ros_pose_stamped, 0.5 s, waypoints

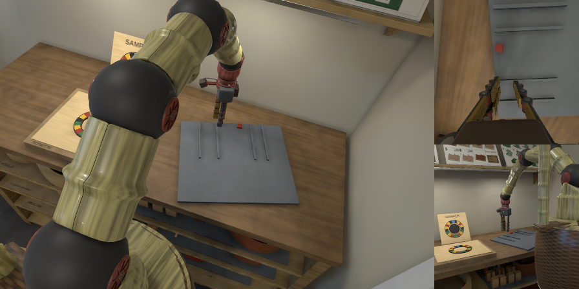R 749 131 952, -1 1 -100, -85 -53 1, 32. Base. Camera -10 -185 1768, 60 24 -76, 49 -86 11
pose: {position: {x: 0.7493, y: 0.1308, z: 0.9518}, orientation: {x: -0.876, y: 0.483, z: 0.007, w: 0.000}}
gripper: {position: 0.0321}
base: {forward: 0.0000, left: 0.0000, turn_left: 0.000}

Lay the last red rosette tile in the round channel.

pose: {position: {x: 0.8100, y: 0.0644, z: 0.9307}, orientation: {x: -0.851, y: 0.525, z: 0.000, w: 0.000}}
